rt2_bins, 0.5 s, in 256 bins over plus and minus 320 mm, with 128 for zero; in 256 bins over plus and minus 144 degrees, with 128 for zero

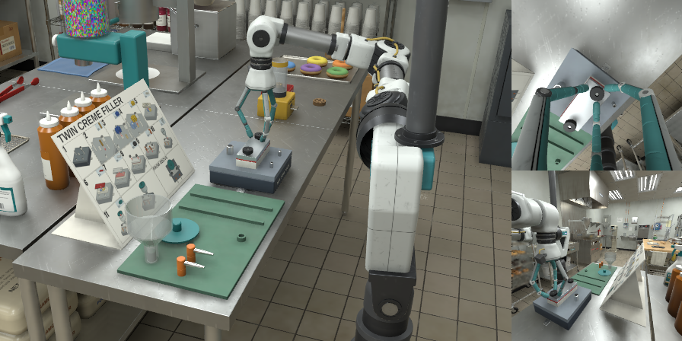R 384 -513 106, -1 0 -100, -100 -1 1, 36, tips 0 -25 199, 21 12 199, -22 12 199. Base. Camera 101 1039 808, 16 -87 -46, -98 -20 2

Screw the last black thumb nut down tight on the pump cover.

0 128 128 128 128 128 185 203 128 128 128 128 128 128 128 128 128 128 128 128
